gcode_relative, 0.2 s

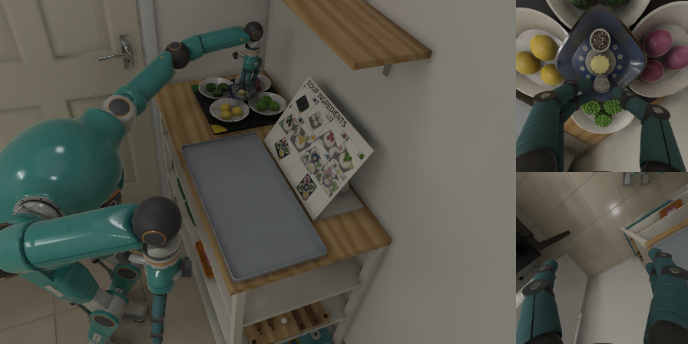R 469 -407 312, 0 0 -100, 0 100 0, 126, tips 0 -75 146, 12 74 147, -12 74 147. L 450 690 98, 0 0 -100, 34 94 0, 29, tips 0 24 146, 12 -23 146, -12 -23 147. Base. Camera 642 -784 1039, -6 72 -69, 99 15 7

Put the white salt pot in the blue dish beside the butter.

T2 G91 G1 X-0.3 Y0.7 Z9.2 A0.0 B0.0 C0.0 S29.5
